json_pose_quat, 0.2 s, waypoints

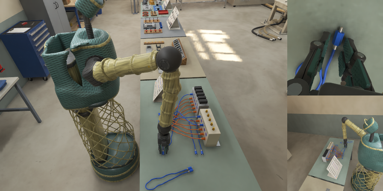R 462 -489 24, -2 -7 -100, -99 14 1, 28. Base. Camera 307 -1196 1141, 4 76 -65, 99 -10 -5
{"arm": {"position": [0.462, -0.489, 0.024], "rotation": [0.029, 0.655, -0.755, 0.018], "gripper": 0.028}, "base": [0.000, 0.000, 0.000]}

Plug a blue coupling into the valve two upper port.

{"arm": {"position": [0.463, -0.488, 0.019], "rotation": [0.027, 0.655, -0.755, 0.019]}}
